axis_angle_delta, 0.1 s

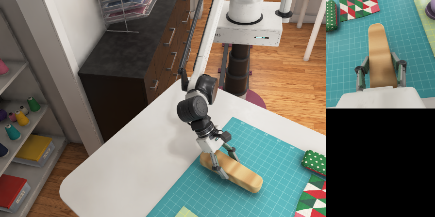R 948 11 55, 28 56 -78, 90 -44 0, 60. Camera 1495 -12 900, -66 -23 -71, -24 97 -8

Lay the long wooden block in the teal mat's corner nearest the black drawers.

position: -0.3 0.1 0.6; rotation: 0.86 0.38 0.35 0.1; gripper: 5.1
